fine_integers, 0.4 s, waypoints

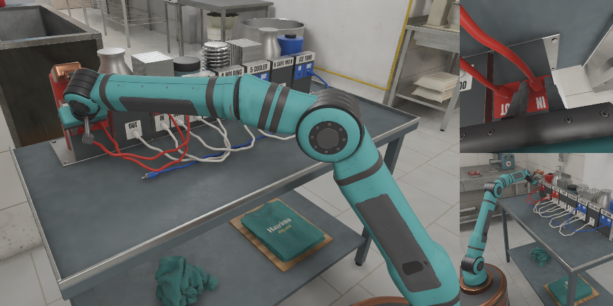R 646 850 123, 64 28 -71, -40 92 0, 28. Camera -306 638 568, 84 -20 -51, -23 -97 2
64555,84999,12306,-4866,23254,2019,2791

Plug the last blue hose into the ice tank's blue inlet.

64125,84016,13577,-4867,23263,2009,2791
